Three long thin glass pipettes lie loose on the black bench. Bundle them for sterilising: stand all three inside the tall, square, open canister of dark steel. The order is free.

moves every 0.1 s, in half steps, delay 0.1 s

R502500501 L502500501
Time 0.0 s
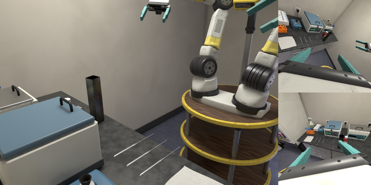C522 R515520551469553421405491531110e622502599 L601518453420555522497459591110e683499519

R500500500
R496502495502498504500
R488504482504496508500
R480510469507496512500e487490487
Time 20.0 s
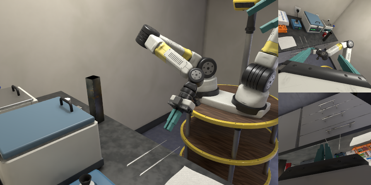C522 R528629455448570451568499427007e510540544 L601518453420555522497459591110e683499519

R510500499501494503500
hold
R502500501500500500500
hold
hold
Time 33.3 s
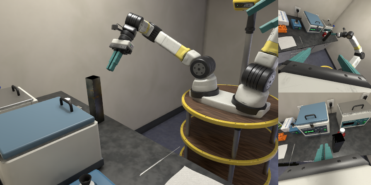C522 R468572494455574449424498565007e519540611 L601518453420555522497459591110e683499519

R594524464497504501500e511470483
R592528463e510468475
R590532459499502502500e506466466
R588536458497504501500e505466457
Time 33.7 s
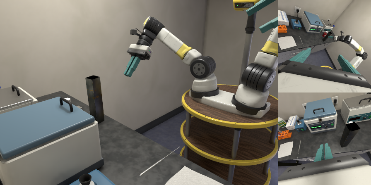C522 R488578486454573449425499567007e522532606 L601518453420555522497459591110e683499519

R588538458e504464447
R584540458497502501500e504464440
R582542457499502502500e503464427
R581546455500502500500e503466417
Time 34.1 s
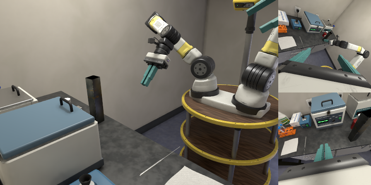C522 R507587476451571449427499568007e523524593 L601518453420555522497459591110e683499519

R578548456498504499500e504470408
R576550455497504501500e502478400
R575552454e498490392
R572556454e493502385
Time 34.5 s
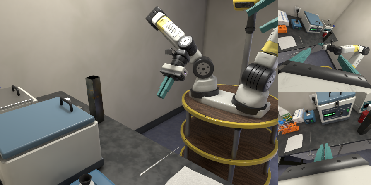C522 R524598465450570450429499570007e523519571 L601518453420555522497459591110e683499519

R569560455498502499500e489518380
R565564454497502501500e488532374
R560570454e488546374
R553572456e492556379
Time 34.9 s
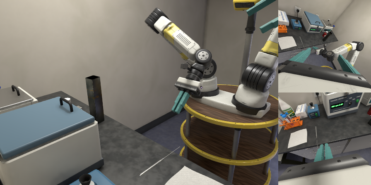C522 R538612454449570450430500571007e521525543 L601518453420555522497459591110e683499519

R541572465500500500500e493560396
R528568473
R514556483
R503540492
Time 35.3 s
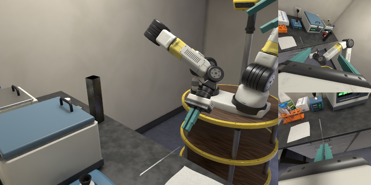C522 R546628447449570450430500571007e520537525 L601518452420555522497459591110e683499519

R498520499
hold
hold
hold
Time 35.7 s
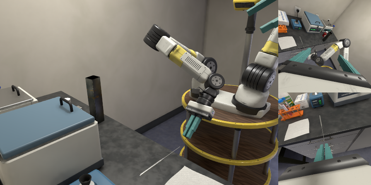C522 R546632446449570450430500571007e520539523 L601518453420555522497459591110e683499519

hold
hold
R498498503
hold
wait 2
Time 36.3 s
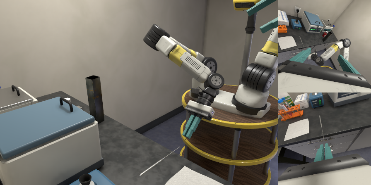C522 R545632446449570450430500571007e519539524 L601518453420555522497459591110e683499519

R493504496500500500523
R486510488
R480518484
R477522480
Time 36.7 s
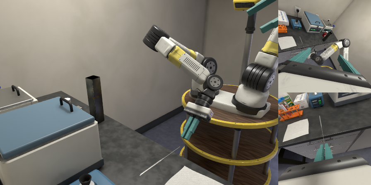C522 R543634444449570450430500571007e519540523 L601518453420555522497459591110e683499519

R479522481
R483520486
R488518489
R493514493
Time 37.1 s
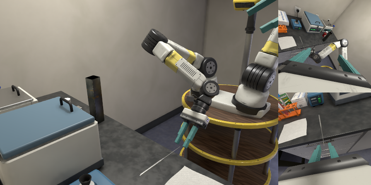C522 R538639440449570450430500571030e517544522 L601518453420555522497459591110e683499519

R495508497e493518496
R498504499
R499502502
hold
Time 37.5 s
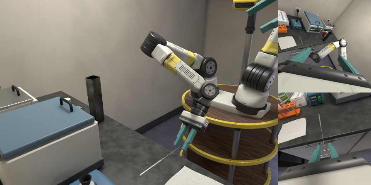C522 R538641439449570450430500571030e516547521 L601518453420555522497459591110e683499519

hold
hold
R502498501500502500470
hold
hold
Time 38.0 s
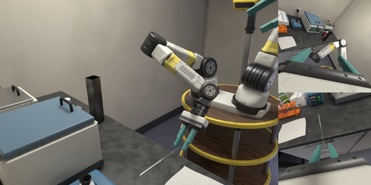C522 R538641439448570450430500572030e516547520 L601518453420555522497459591110e683499519

hold
hold
hold
hold
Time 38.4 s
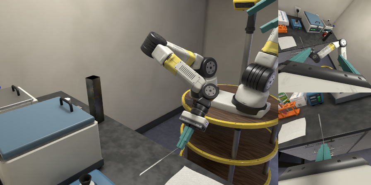C522 R538641439448570450430500572000e516547520 L601518453420555522497459591110e683499519

hold
R499478502499498502500
R498454503501496503500
R496432507509490508500
R490420508517482514500
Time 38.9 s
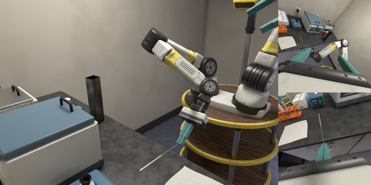C522 R537632439448569450428495569000e518539525 L601518453420555522497459591110e683499519

R486414510520478516500e526430551
R481412514521478519500e528434555
R477412516521478519500e530436559
R473412518521478519500e532440563
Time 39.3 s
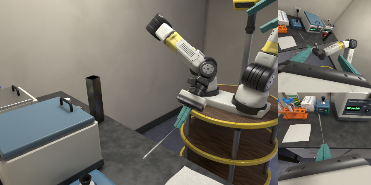C522 R534616441447570452420477555000e523527534 L601518453420555522497459591110e683499519

R471412522522476517500e533446566
R467412524522476517500e533452566
R462414525522476517500e533458566
R459414525522476517500e532464563
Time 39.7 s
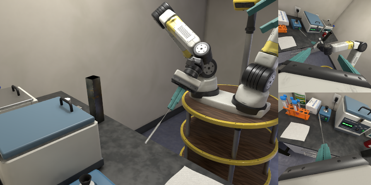C522 R525594446446571455416456532000e533512553 L601518453420555523497459591110e683499519

R457416529523476520500e529472561
R453416531523476520500e525478556
R449418533522478517500e519486554
R446420534522478517500e511492548
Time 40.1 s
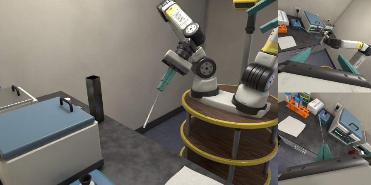C522 R515575452444571457419442508000e538507566 L601518453420555523497459591110e683499519

R445422535522476517500e503498543
R445424535525476517500e496504538
R444428537525476517500
R441432537522476517500
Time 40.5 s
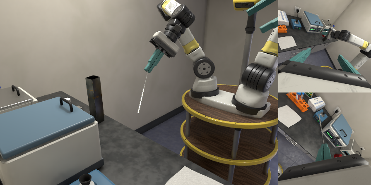C522 R502559460443572459428433483000e538508575 L601518453420555523497459591110e683499519

R440436539522476517500
R440438539525476517500
R439444536525476517500
R439450536523478516500
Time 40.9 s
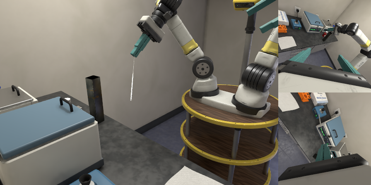C522 R490547467442572461440430461000e536510580 L601518453420555522497459591110e683499519

R440456539523478516500
R440460539525476517500
R440460539525476517500
R441462537523476516500
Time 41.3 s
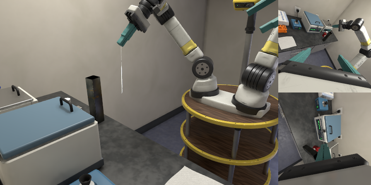C522 R475536476440572464459435436000e531513583 L601518453420555522497459591110e683499519

R444464537524476514500
R445464535524476514500
R446466534524476514500
R448468535524478514500
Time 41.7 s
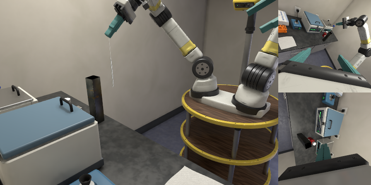C522 R462528484440572466479445419000e528516583 L601518453420555522497459591110e683499519

R452470533524478514500
R453472531526476515500
R454474529526476515500
R459476528524476514500
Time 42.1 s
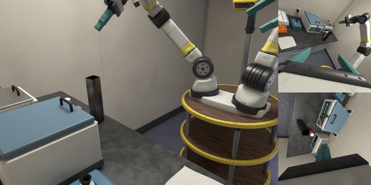C522 R451523491438572469500461408000e526517580 L601518453420555522497459591110e683499519

R463478526524476514500
R464480524525476512500
R468484522525476512500
R473488518525478512500
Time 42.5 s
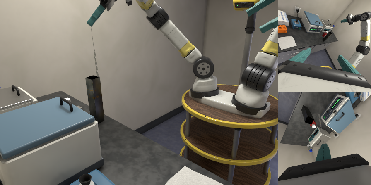C522 R442519496437572471521480404000e524519577 L601518453420555522497459591110e683499519

R479490517524480511500
R485494512520480509500
R489496509516484508500
R496498507510490507500
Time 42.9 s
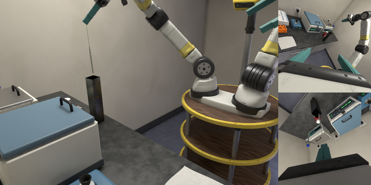C522 R438518498436572474534496406000e523519575 L601518453420555522497459591110e683499519

R501498503505496503500
hold
hold
R503498502
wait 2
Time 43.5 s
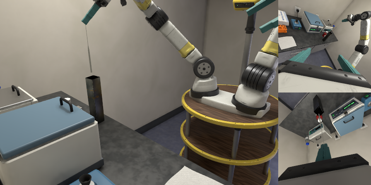C522 R438517499436572474537500407000e523519575 L601518453420555522497459591110e683499519

R504498501
hold
hold
R503498502
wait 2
R502512501500492500500
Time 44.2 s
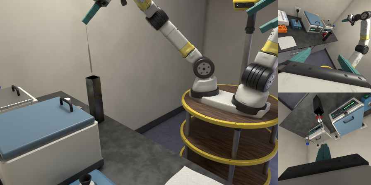C522 R438517499436572474537500407000e523519575 L601518453420555522497459591110e683499519

R500530500500486500500
R498552499500478500500
R498568496500470500500e466548557
R498578499497468501500
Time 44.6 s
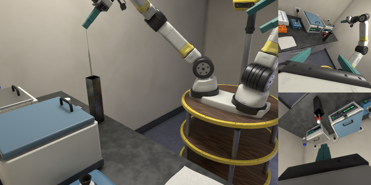C522 R438524498438572468546500411000e521523581 L601518453420555522497459591110e683499519

R501584498497468501500
R504584498500468500500
R504584498499472502500
R504582501497476501500
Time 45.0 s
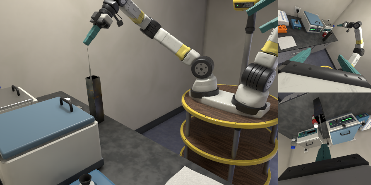C522 R437545497449571452568500427000e513539597 L601518453420555522497459591110e683499519

R506580502497478501500
R506576502496484502500
R507572504498490503500
R507564504498496503500
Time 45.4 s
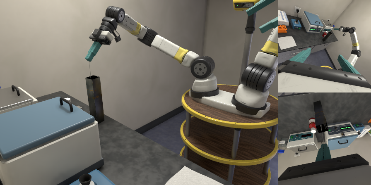C522 R438561497455569444577500437000e510549604 L601518453420555522497459591110e683499519

R505556503e494540523
R503546502497500501500
R504538501
R504530501
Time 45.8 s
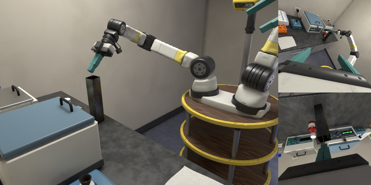C522 R438574498454567442579500438000e509557610 L601518453420555522497459591110e683499519

R502524501
R502520501
R503514499
R503508499
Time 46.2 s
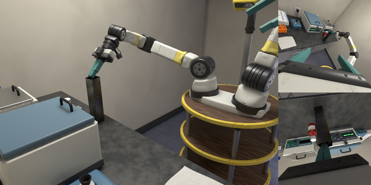C522 R438581498455567442579500438000e509561612 L601518453420555522497459591110e683499519

R503506499
hold
hold
hold
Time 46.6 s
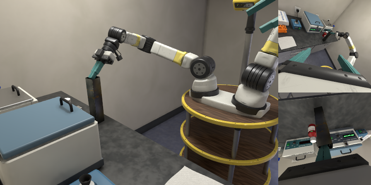C522 R438582498455567442579500438000e508561612 L601518453420555522497459591110e683499519

R502498501500500500510
R502498501500500500508
hold
hold
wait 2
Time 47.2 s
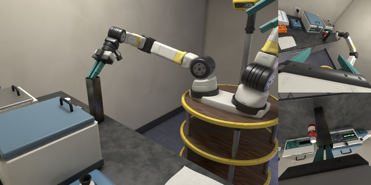C522 R438582498455568442579500438007e508561612 L601518453420555522497459591110e683499519

hold
hold
hold
hold
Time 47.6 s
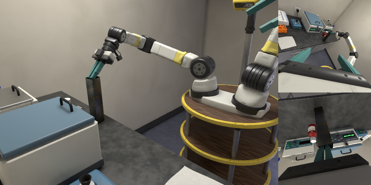C522 R438582498455568442579500438007e508561612 L601518453420555522497459591110e683499519

R505484503
R507470504
R509460508
R512454511
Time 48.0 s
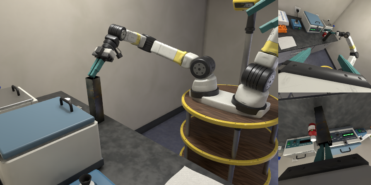C522 R439577499455567442579500438007e509558612 L601518453420555522497459591110e683499519

R511460512
R510472509
R506486506
R503494502
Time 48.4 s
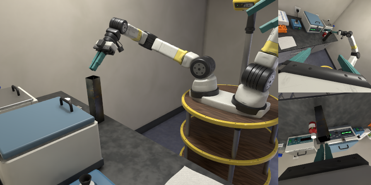C522 R441571501455567442579500438007e511555612 L601518453420555522497459591110e683499519

hold
hold
R507482507500500500540
R514464514500500500540
R524446528499500502540
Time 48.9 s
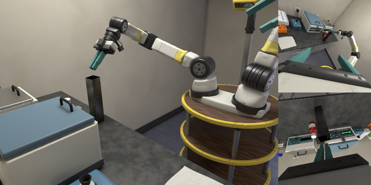C522 R441568502455568442579499438007e512553613 L601518453420555522497459591110e683499519

R534434540501500503540
R538436545502500501540e524480521
R537448542501500498535e520488521
R528462533e519490518
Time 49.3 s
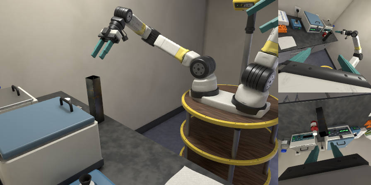C522 R447556509454567442579501438047e517550617 L601518453420555522497459591110e683499519

R520474523e514492514
R511486512e507496507
hold
hold
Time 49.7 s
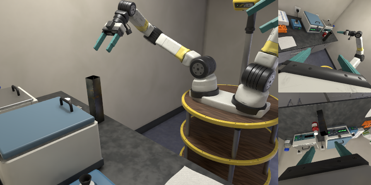C522 R451551514454568442579500438080e520548620 L601518453420555522497459591110e683499519

hold
R504498501
hold
hold
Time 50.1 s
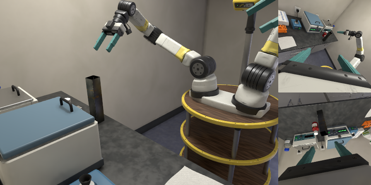C522 R451551515454568442579500438080e520548620 L601518453420555522497459591110e683499519

hold
hold
hold
hold
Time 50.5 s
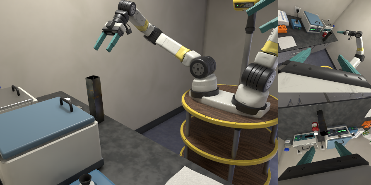C522 R451551515454568442578500438080e520548620 L601518453420555522497459591110e683499519

done
